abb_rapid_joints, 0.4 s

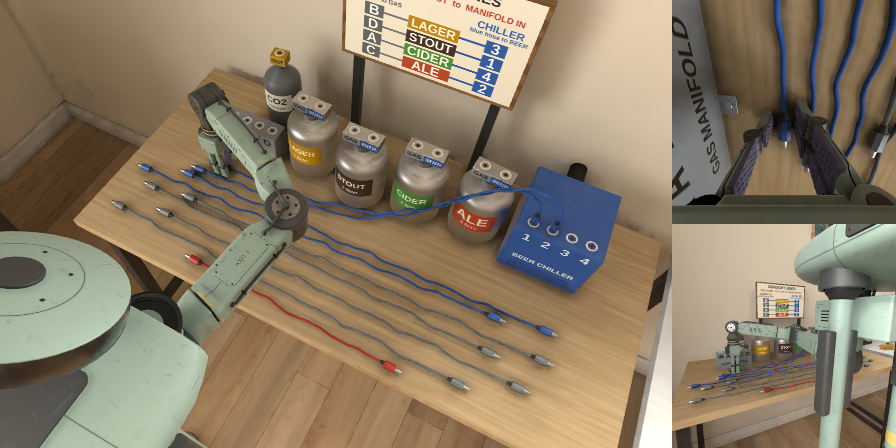R joints 17 92 -84 83 91 -96 -25, 754 246 801, 0 0 -100, -100 -3 0, 28. Torso joints 573. Base. Camera 96 -431 1950, 47 23 -85, 46 -89 1
MoveAbsJ [16.5,91.7,-83.8,83.2,91.1,-96.4,-25.0], vmax, fine, tool0;
g_MoveTo 28.0;
Set_torso [572.9];
Set_base [0.0,0.0,0.0];

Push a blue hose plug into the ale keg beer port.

MoveAbsJ [16.9,91.4,-83.6,83.5,91.0,-96.1,-25.0], vmax, fine, tool0;
g_MoveTo 0.0;
